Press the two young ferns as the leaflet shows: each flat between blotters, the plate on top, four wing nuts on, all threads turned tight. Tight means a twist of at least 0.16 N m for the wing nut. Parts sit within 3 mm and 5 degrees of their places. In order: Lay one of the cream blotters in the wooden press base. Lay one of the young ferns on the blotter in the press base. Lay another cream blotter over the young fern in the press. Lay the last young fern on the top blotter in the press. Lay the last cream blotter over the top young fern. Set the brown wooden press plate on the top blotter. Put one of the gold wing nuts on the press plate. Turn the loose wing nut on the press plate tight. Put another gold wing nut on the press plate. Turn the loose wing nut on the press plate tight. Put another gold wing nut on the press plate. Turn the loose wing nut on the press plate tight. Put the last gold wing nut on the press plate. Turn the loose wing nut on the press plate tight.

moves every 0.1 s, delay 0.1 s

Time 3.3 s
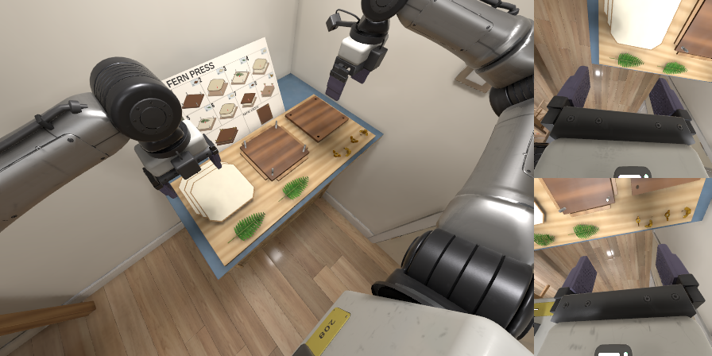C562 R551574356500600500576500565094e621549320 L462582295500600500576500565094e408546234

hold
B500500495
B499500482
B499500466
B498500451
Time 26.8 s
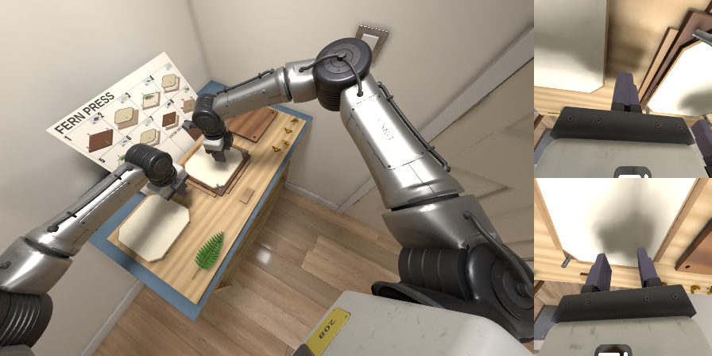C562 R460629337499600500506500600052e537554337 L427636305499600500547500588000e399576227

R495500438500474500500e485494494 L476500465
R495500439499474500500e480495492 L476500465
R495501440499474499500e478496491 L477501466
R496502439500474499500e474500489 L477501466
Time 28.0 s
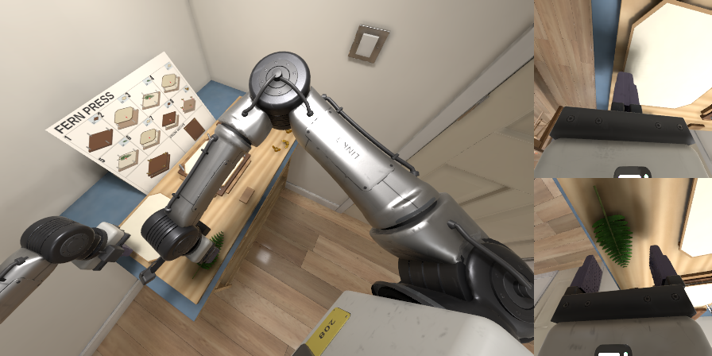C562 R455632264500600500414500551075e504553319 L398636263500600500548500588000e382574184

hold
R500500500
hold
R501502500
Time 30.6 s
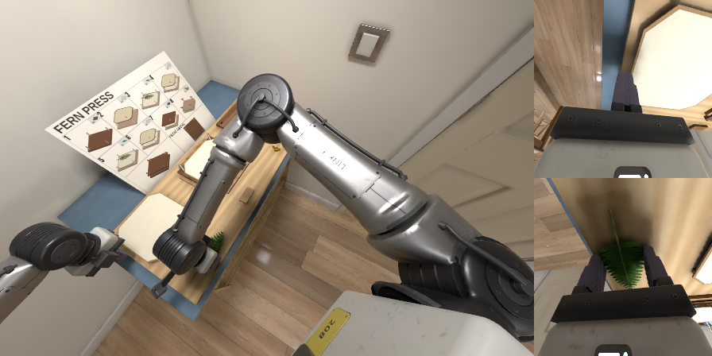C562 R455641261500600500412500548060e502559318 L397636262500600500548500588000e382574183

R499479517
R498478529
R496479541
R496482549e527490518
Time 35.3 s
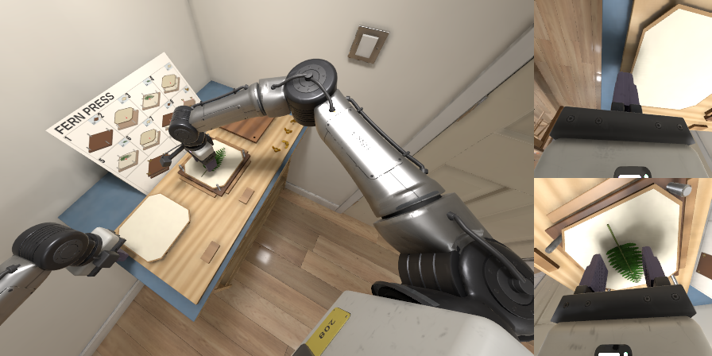C562 R444632334500600500432500573046e521560331 L397636262500600500548500588000e382574183

R475491469500541500460
R476495470500541500463
R476500470500541500500
R476504470500541500500e473499481
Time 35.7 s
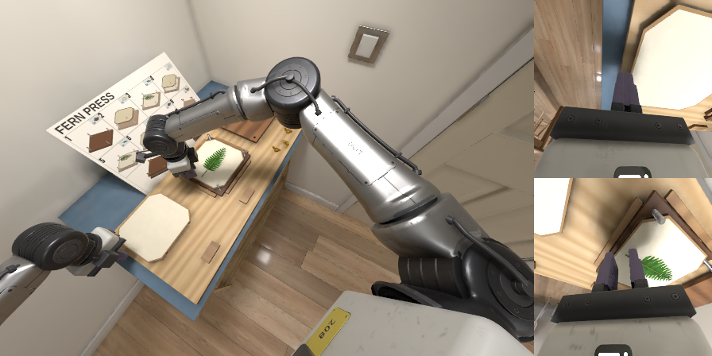C562 R432630320500600500493500600007e511558325 L397636262500600500548500588000e382574183

R476511469500541500500e472502479
R477515471500540500500e474507479
R482515477500531500500e481508483
R489511485500520501500e487506489
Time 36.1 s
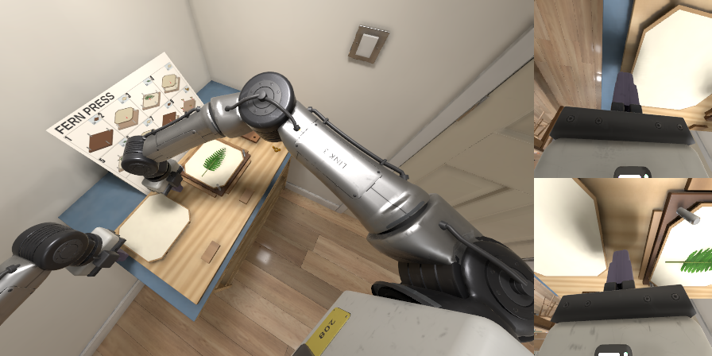C562 R424635310501600500539499592000e500560316 L397636262500600500548500588000e382574183

R495506493500510501500
hold
hold
R499500500500500500500
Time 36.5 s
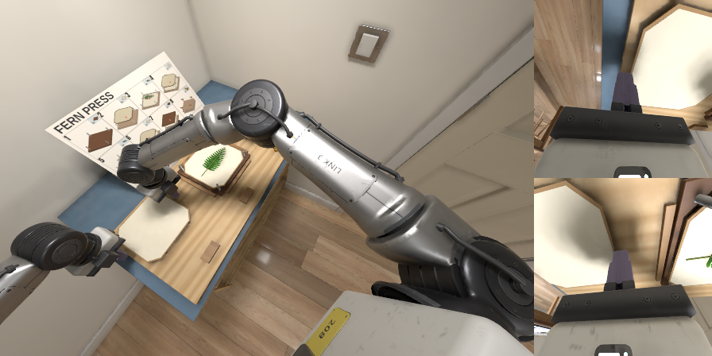C562 R423636308500600500547500588000e499560315 L397636262500600500548500588000e382574183

hold
R500500500
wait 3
R500499501
hold
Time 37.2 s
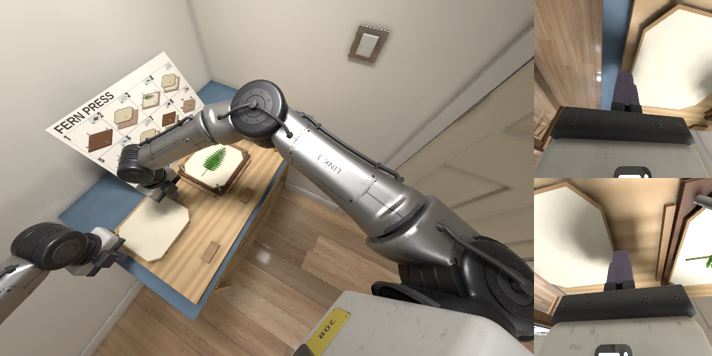C562 R423636308500600500548500588000e499561315 L397636262500600500548500588000e382574183

hold
hold
R500512500 L500511500
R500521500 L500521500e501508502
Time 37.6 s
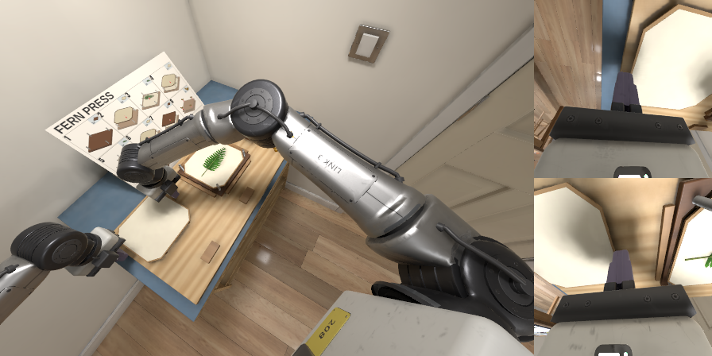C562 R422637308500600500548500588000e499562315 L397638262500600500548500588000e382575183

R500519499 L501520499e501506503
R500510499 L501510500
R499504498 L501503502
R498501497 L502500504
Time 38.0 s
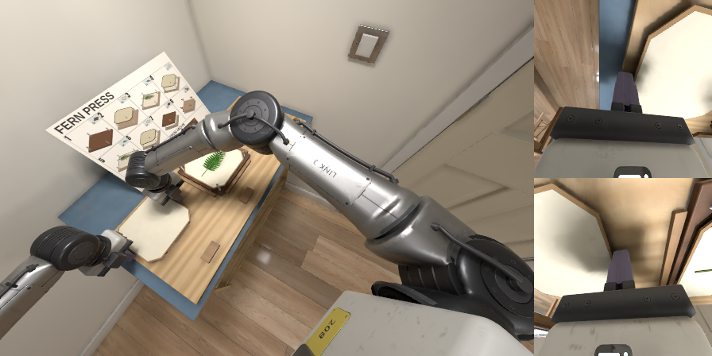C562 R422643307500600500548500588000e497565314 L398643262500600500548500588000e382577184

R497500495 L503500505
R497500495 L503500505
hold
hold
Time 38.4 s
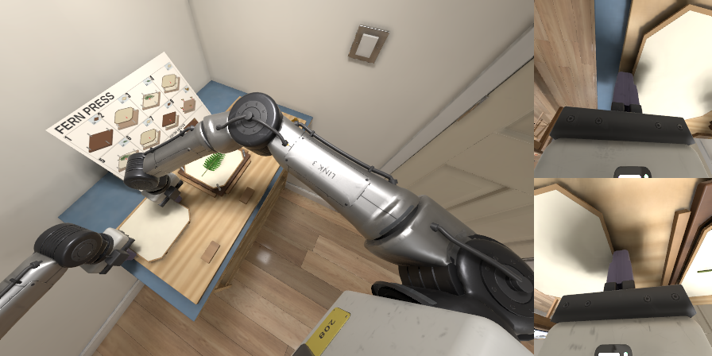C562 R422643307500600501548499588000e497566313 L398643263499600499547501588000e382577186

hold
R498495495 L503496505
R499489497 L504490506
R503483502 L507482512
R507479508 L511477518
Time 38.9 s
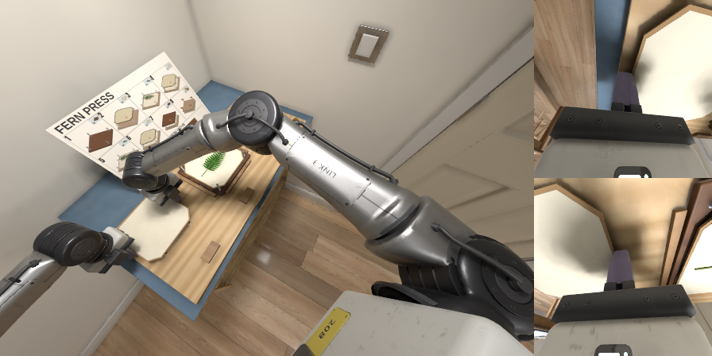C562 R423639308501600502548498588000e498563315 L399640264499600499547502588000e382576187

R512477516e515484513 L517476525
R516479522e520483515 L521479531
R520484528e522487517 L525484537
R523490532e525494519 L529489541
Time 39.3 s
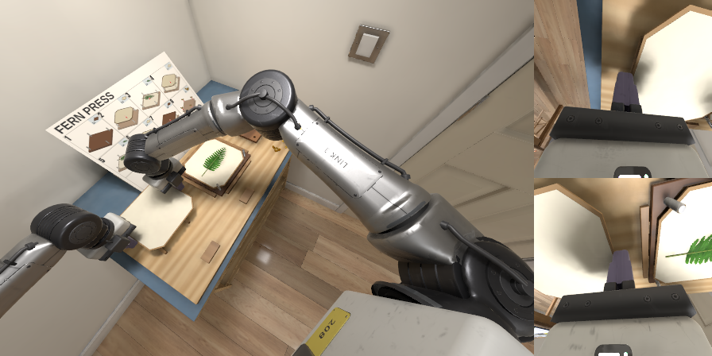C562 R429632317500600502548498588000e506556321 L405632273499600499547502588000e384573198

R526495535e526497519 L531494544
R528498537e527498518 L533497546
R528499538 L534499547
R528500539 L533499548e526500547
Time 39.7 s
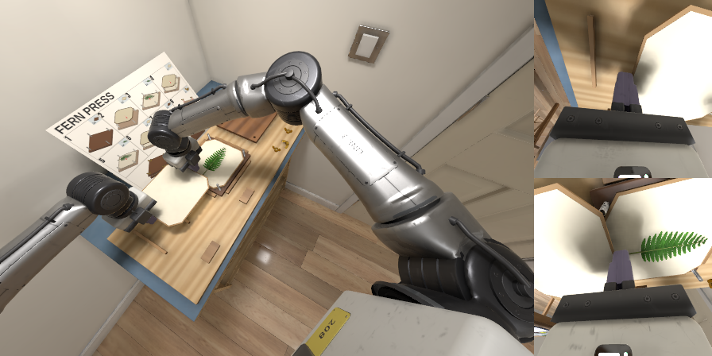C562 R441630334500600502548498588000e518555329 L417630290499600498547502588000e392573217

R528500539 L533499548e529499546
R527499539 L533498548
R527499539 L534498547
R526500537e520503508 L533499545
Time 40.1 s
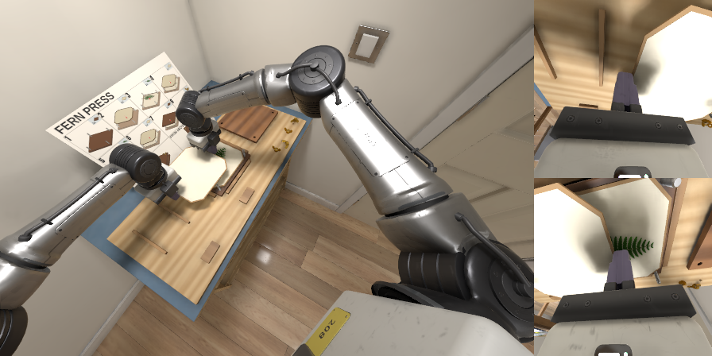C562 R455630355500600502548498588000e530557335 L431630311499600498547502588000e405574235

R520500528 L526499536
R512500517 L518499525
R504501505 L510499514
hold
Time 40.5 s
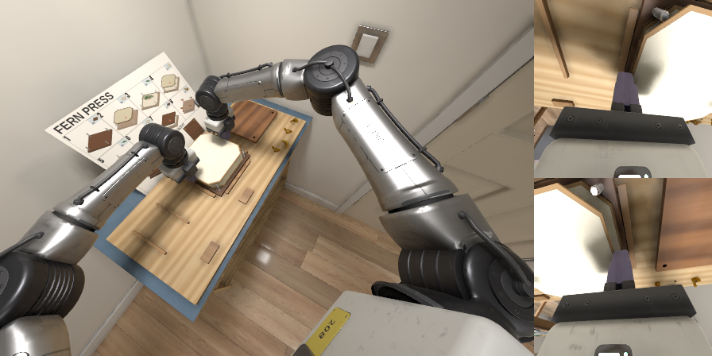C562 R462630365500600502548499588000e534558337 L438630321499600498547502588000e415575244

R497500495
hold
hold
R497502494498499500500 L503500503
R497504494497499501500 L503502503
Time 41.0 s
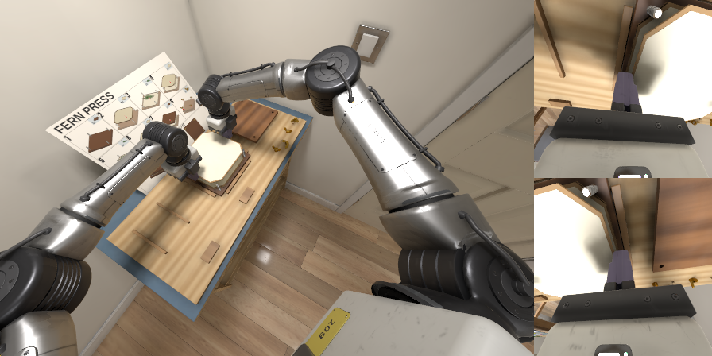C562 R462630366500600502548498588000e534558337 L438630321499600499547502588000e415575244

R497508494 L503505503501500500500
R497511495 L503509503
R497514495 L503513503
R496515494 L503514503
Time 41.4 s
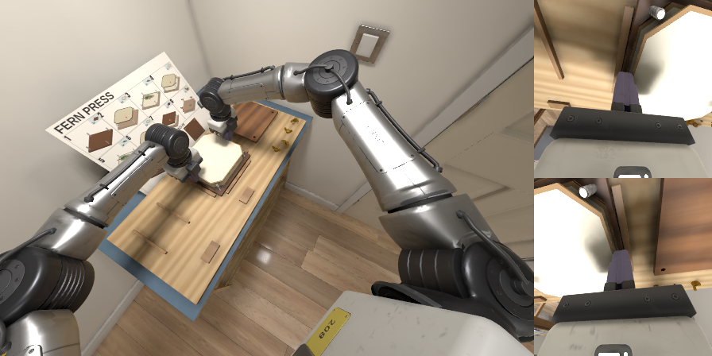C562 R462634366500600501548500588000e534561337 L438634321499600498547502588000e415577245

R496513494 L503512503
R496508495 L503507503
R497504495 L503503504
hold
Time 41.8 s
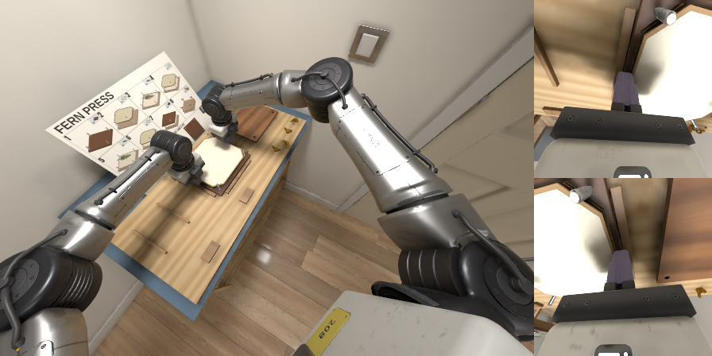C562 R462638366500600501548500588000e533564337 L438638321499600498547502588000e416579245

hold
L503499503
R497500495 L502499502
R499500499 L499499500e497496498
R501498503 L496497497
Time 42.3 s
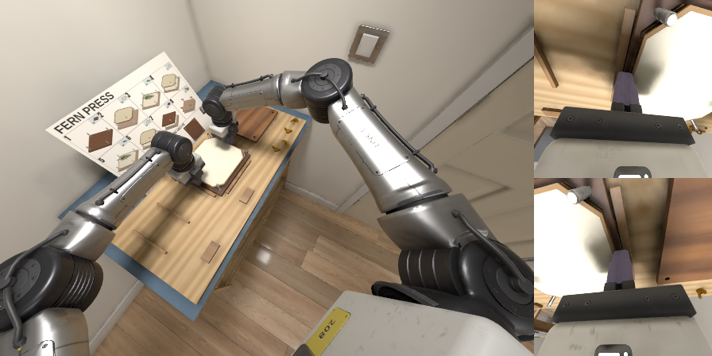C562 R462638365500600500548500588000e533564337 L438638321499600498547502588000e415579244

R502489503 L496488497
R502478502 L497479498
R500473501e502483500 L499474500
R500475501501500499500 L500476501501500499500
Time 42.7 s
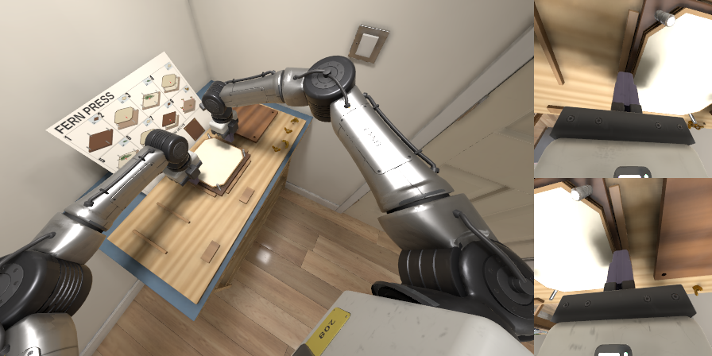C562 R463633366499600499547501588000e535560337 L437633320499600499547501588000e413575243

R500484500 L500485500
hold
hold
hold
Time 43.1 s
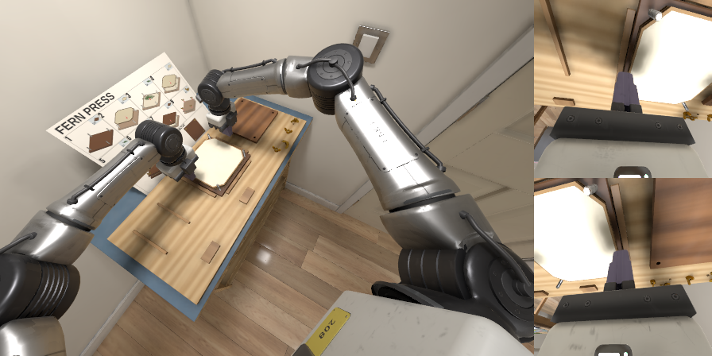C562 R463627366500600500547500588000e535557337 L437627320500600500547500588000e412573242

B501500499
B507503491
B518507478
B531512462
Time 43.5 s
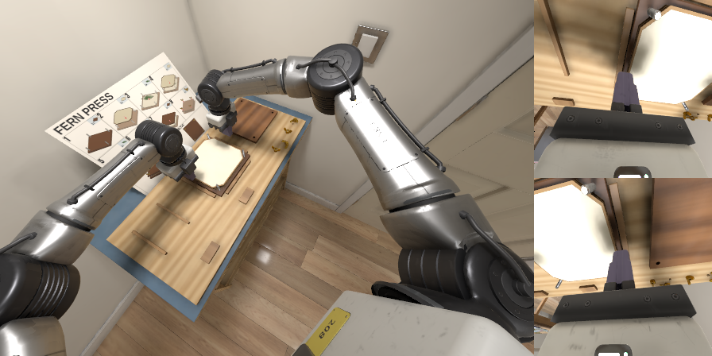C562 R463628366500600500547500588000e535557337 L437628320500600500547500588000e412573243

B543518448
L498498503 B551524438
B554528433
B554531431
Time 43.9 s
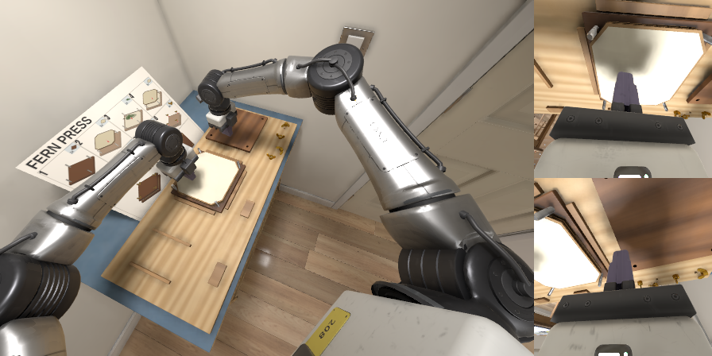C562 R463627366500600500547500588000e536557338 L437627320500600500547500588000e410573246

B550532433
B543531441
B533527451
B523520465
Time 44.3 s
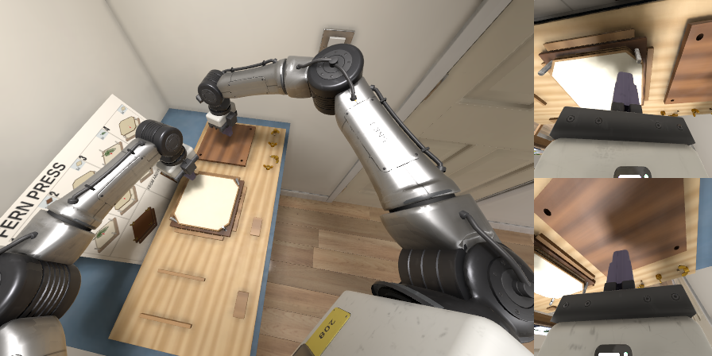C562 R463627367500600500547500588000e536557337 L437627320500600500547500588000e412573244

B512511481
hold
hold
hold
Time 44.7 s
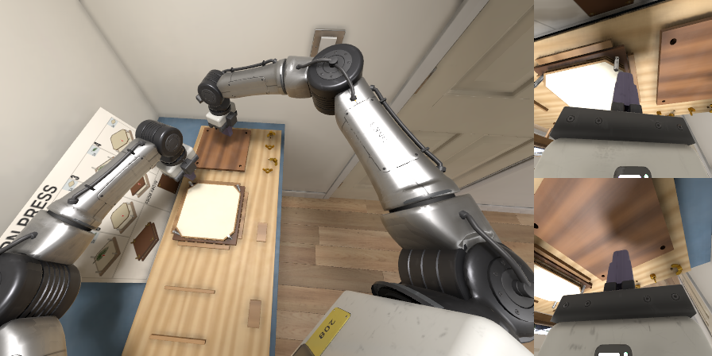C562 R463627366500600500547500588000e535557337 L437627320500600500547500588000e412573243

hold
hold
hold
hold
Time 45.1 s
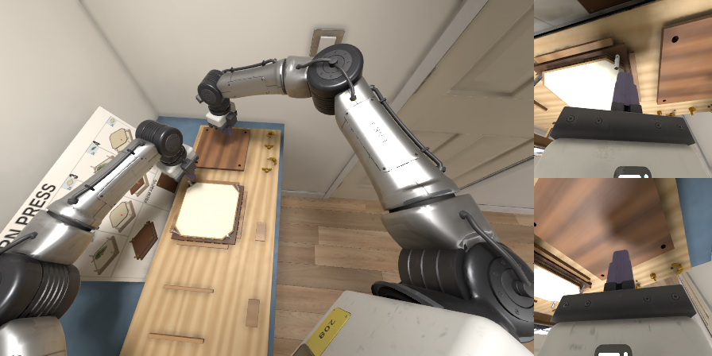C562 R463627366500600500547500588000e535557337 L437627320500600500547500588000e413573242

hold
hold
R494502523502489508500 L514501513502489508500
R488504546504478516500 L529502525505477516500
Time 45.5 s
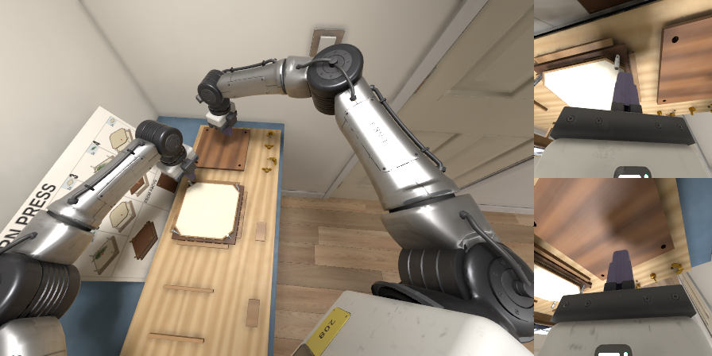C562 R461627369496600501542501591000e536559337 L438628322496600501542501591000e415573245

R489504557506474519500 L538503531506474519500
R489503553506475518500 L534504528505475518500
R491503534504483513500 L521503517504483512500
R495503513 L508501506502493505500
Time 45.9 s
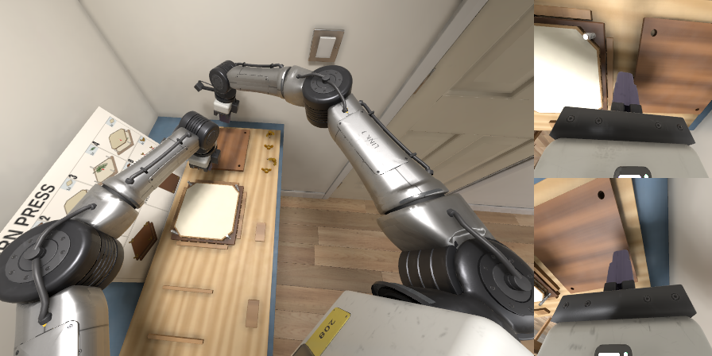C562 R457629390472596502510501600000e531571336 L452629333472596503509500600000e434572257

hold
hold
R500508501501499500500 L500508500
R500516501 L500517500e503505502
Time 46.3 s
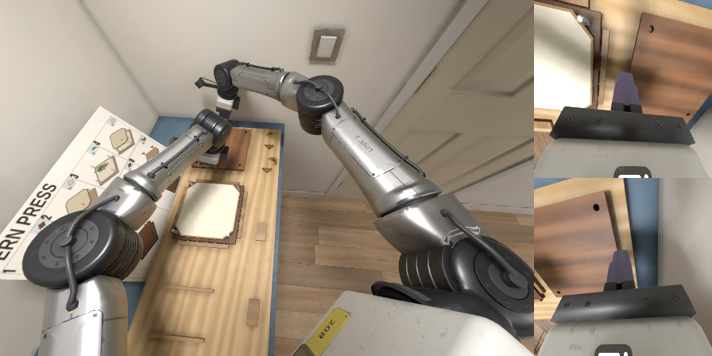C562 R457630390471596502508500600000e530572336 L452630333471596503508500600000e435573257

R500521499500500500500 L500521499e504508502
R499520499 L500520500
R500520501 L500520500
R500519500 L500518500
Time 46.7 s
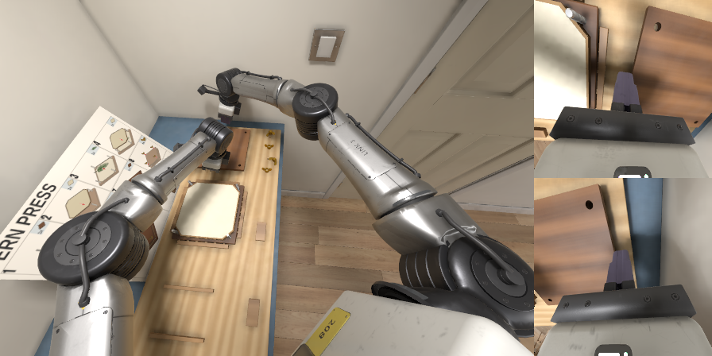C562 R456639390470596502508500600000e528578334 L452639333471596502508500600000e436577257

R500514500 L500513500
R499508499 L500508501
R499503497 L500503504
R499501494e505494504 L501501507
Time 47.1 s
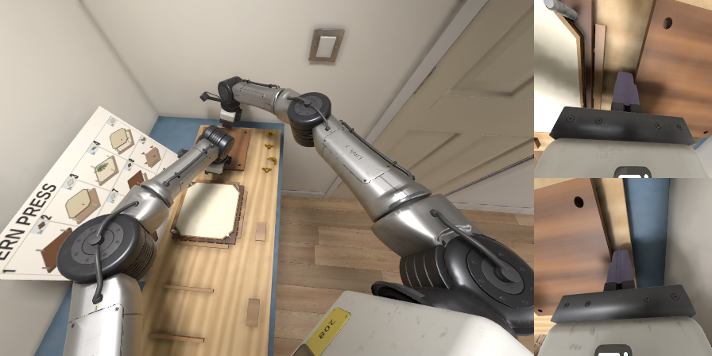C562 R456643390471596502508500600000e527580334 L452643334471596502508500600000e438580258

R500500493 L501500508
R500499493 L501500507
R499500492 L501500506
hold
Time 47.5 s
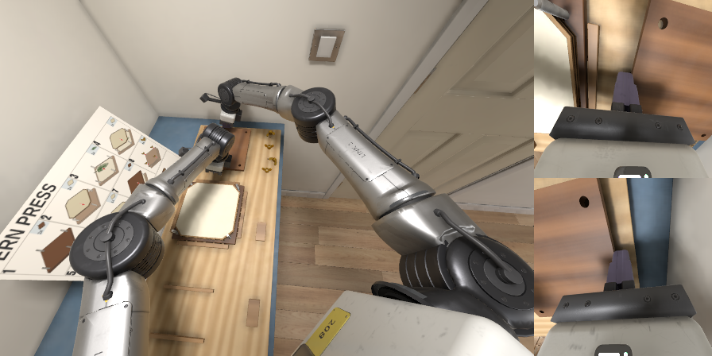C562 R457643389471596504509498600000e530578335 L452643335471596501508501600000e440581259

L502499505
hold
hold
R497497491 L502494504
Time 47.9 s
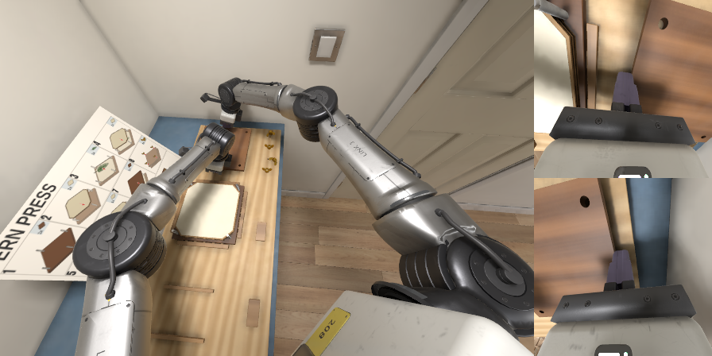C562 R457643389471596505509498600000e530577335 L452643335471596501508502600000e441581259

R497491489 L502489502
R496483483 L500481496
R495479476 L499476489
R495478466 L499475480
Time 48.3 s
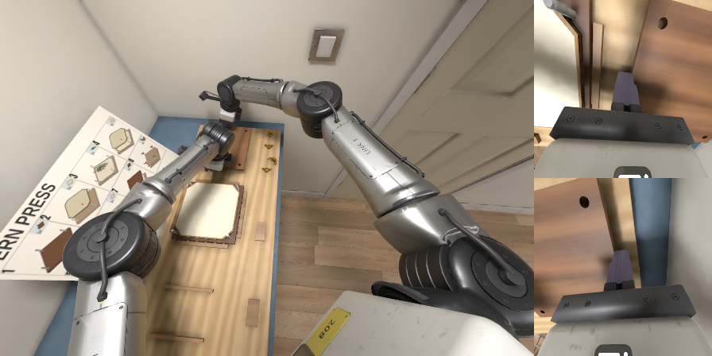C562 R457638386471595505509498600000e535572337 L452638332471596501508502600000e435577257

R496481458 L499477471502500500500e466479483
R496486450e519476504 L499483464e466481481
R496492445e515480503 L499489459
R495496440e510481501 L499493454
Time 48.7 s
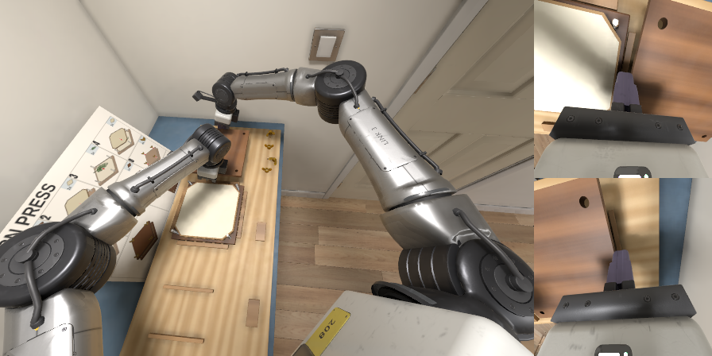C562 R456630371471595505510498600000e543562339 L451631317470596501508501600000e420570249

R496499438 L498496451
R496500437 L498498450
R496500439 L498498453
R497500451 L499498464
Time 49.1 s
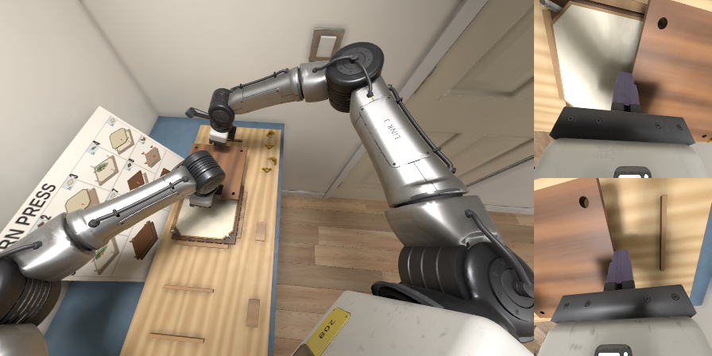C562 R456630349471595505509498600000e545556339 L451630295471596501508501600000e407568237

R497499465e495493498 L499497478
R498499479 L500497493
R498499488
L500498505
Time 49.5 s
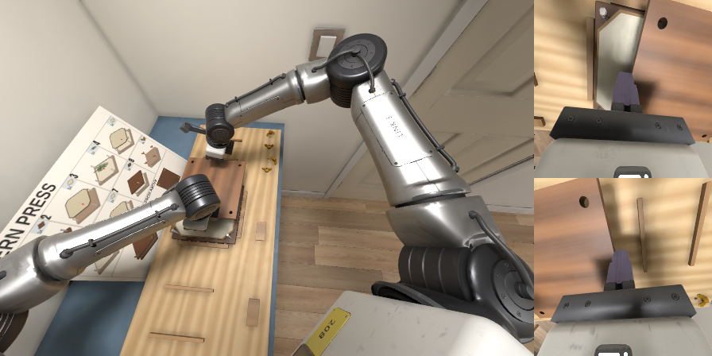C562 R455630339471595505509498600000e544554339 L451630285471596501508502600000e403568233

hold
R498500490 L500497504
R497500482 L499497496
R496499473 L498497487502500500500
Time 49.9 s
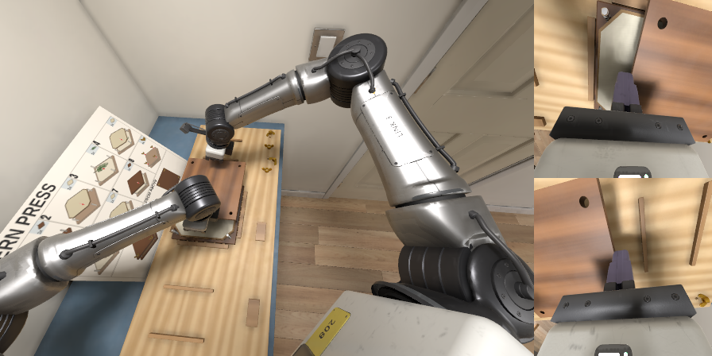C562 R455630338471596504509498600000e544554339 L451630284471596501508502600000e402568232

R495499468 L497498481
R495500467 L497497481e491495488
R496500468497498500500 L498497482e491494488
R496500470 L499497484502500500500
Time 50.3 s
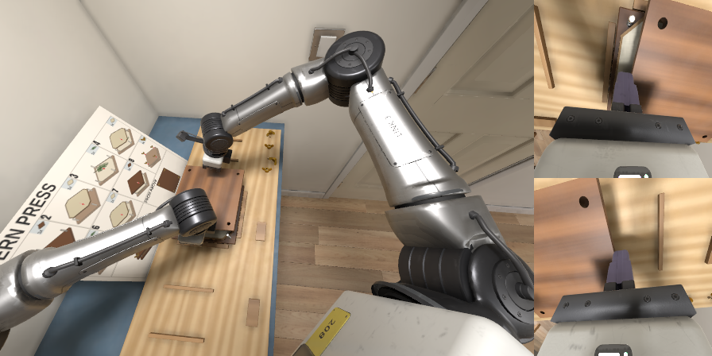C562 R454630328471596504509498600000e541552338 L450630274471596500508502600000e398567227

R497502478 L499500491
R498505486 L499503500
R499505492 L500503505
R498503493 L501502507
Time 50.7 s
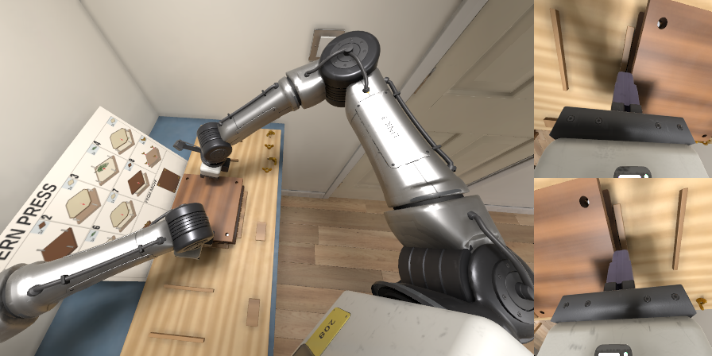C562 R454632323471596503509499600000e540553338 L449632269471596500508502600000e397568225

R498503492 L500501506
R498503492 L500501506
hold
L501499506
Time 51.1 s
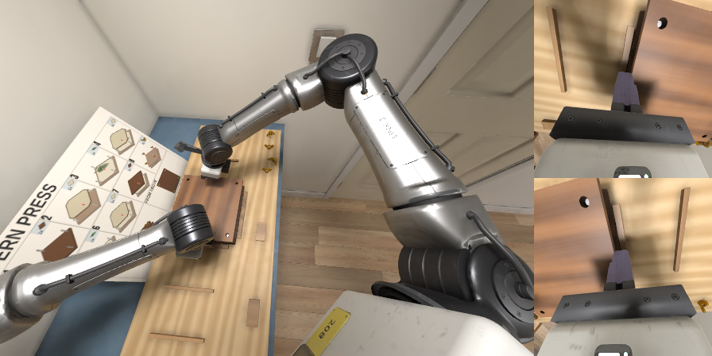C562 R454633324471596503509499600000e540554338 L449633270471596500508502600000e397569225

hold
hold
R499504492 L500502505502500500500
R498507492 L500505505
R498509492e493501498 L500507505
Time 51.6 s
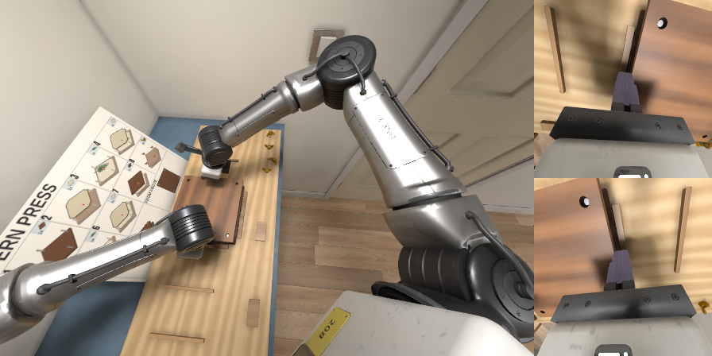C562 R454635323471596503508499600000e539555338 L449635269471596500507503600000e397570225

R498508492e493501498 L500506506
R498507492e495504499 L500505506
R498505492e497506500 L500504506
R499503492
